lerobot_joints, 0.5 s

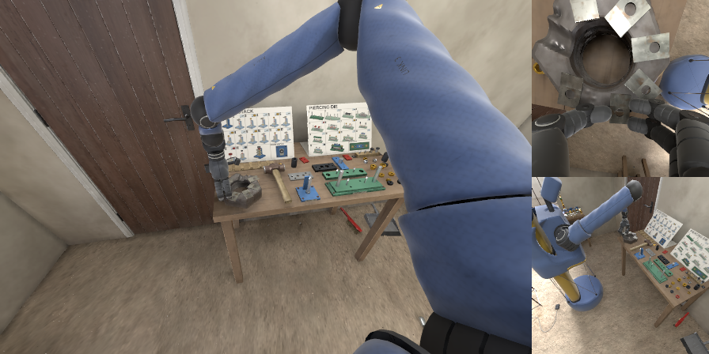R joints 120 13 -125 106 -56 22 -5, 719 17 858, -2 0 -100, -100 -8 2, 23, tips 0 -24 159, 15 21 160, -15 21 160. Torso joints 553. Base. Head -14 38. Camera 140 -24 1381, 76 -19 -62, -24 -97 0
{"j1.pos": 120.5, "j2.pos": 13.1, "j3.pos": -125.3, "j4.pos": 105.5, "j5.pos": -56.0, "j6.pos": 22.2, "j7.pos": -5.0, "grip.pos": 15, "thumb_x.pos": 0.0, "thumb_y.pos": -24.4, "thumb_z.pos": 158.8, "index_x.pos": 15.2, "index_y.pos": 21.5, "index_z.pos": 159.9, "middle_x.pos": -15.2, "middle_y.pos": 21.4, "middle_z.pos": 160.0, "t1.pos": 553.4, "forward.pos": 0.0, "left.pos": 0.0, "turn_left.pos": 0.0, "pan.pos": -13.9, "tilt.pos": 38.0}

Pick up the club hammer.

{"j1.pos": 121.0, "j2.pos": 13.1, "j3.pos": -126.1, "j4.pos": 104.1, "j5.pos": -55.8, "j6.pos": 23.5, "j7.pos": -10.0, "grip.pos": 6, "thumb_x.pos": 0.0, "thumb_y.pos": -20.7, "thumb_z.pos": 156.6, "index_x.pos": 15.2, "index_y.pos": 20.1, "index_z.pos": 159.3, "middle_x.pos": -15.2, "middle_y.pos": 18.3, "middle_z.pos": 159.0, "t1.pos": 553.3, "forward.pos": 0.0, "left.pos": -0.1, "turn_left.pos": 0.0, "pan.pos": -13.9, "tilt.pos": 38.0}
